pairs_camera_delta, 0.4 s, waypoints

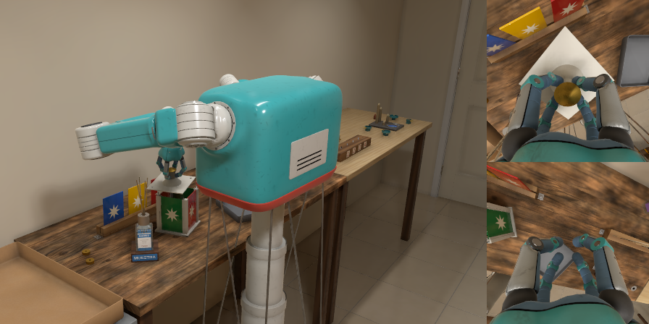R -108 -98 1948, -29 83 48, 85 -1 52, 24, tips 0 -19 123, 19 0 123, 0 19 123, -19 0 123. L -244 38 1730, -9 80 59, 29 -55 78, 23, tips 0 17 121, 18 0 121, 0 -19 121, -18 0 121. Base. Camera 829, 3 -94 -33

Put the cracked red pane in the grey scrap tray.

R: position x=-29 y=+49 z=-97 rotation rx=-4.9 ry=-1.3 rz=+0.5 grip=+1 index index_x=+0 index_y=+0 index_z=+0 middle middle_x=+0 middle_y=+0 middle_z=+1 ring ring_x=+0 ring_y=+0 ring_z=+0 | L: position x=-130 y=+16 z=-67 rotation rx=+0.1 ry=-9.4 rz=-2.7 grip=-15 thumb thumb_x=+0 thumb_y=-9 thumb_z=-4 index index_x=-17 index_y=+0 index_z=-9 middle middle_x=+0 middle_y=+19 middle_z=-10 ring ring_x=+17 ring_y=+0 ring_z=-9 | base forward=+0 left=+0 turn_left=+0.0
